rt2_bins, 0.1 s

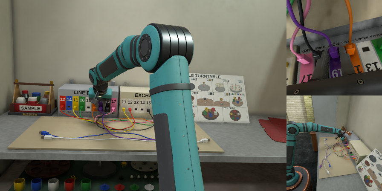R 901 131 65, 57 -9 -82, 17 99 0, 22. Camera -344 260 381, 94 -27 -19, -26 -96 6

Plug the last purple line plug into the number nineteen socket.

0 126 128 130 128 128 123 188
